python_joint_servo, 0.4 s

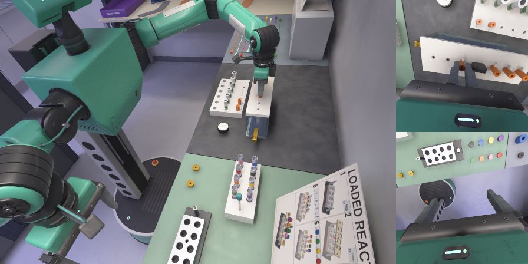R joints 10 96 18 119 -70 112 -147, 382 -480 320, 0 0 -100, 0 -100 0, 110. L joints 99 35 -96 91 -82 89 55, 633 171 176, -1 0 -100, 0 100 0, 14. Torso joints 629. Base. Camera 680 -546 748, -30 61 -74, 95 28 -15
right.servo_j([0.182, 1.668, 0.314, 2.070, -1.229, 1.949, -2.570])
right.gripper.move(0.110)
left.servo_j([1.730, 0.618, -1.680, 1.591, -1.435, 1.550, 0.962])
left.gripper.move(0.014)
torso.move(0.629)
base.move(0.000, 0.000, 0.000)

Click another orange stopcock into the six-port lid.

right.servo_j([0.186, 1.664, 0.314, 2.071, -1.230, 1.954, -2.568])
left.servo_j([1.732, 0.617, -1.680, 1.592, -1.434, 1.553, 0.964])
left.gripper.move(0.029)
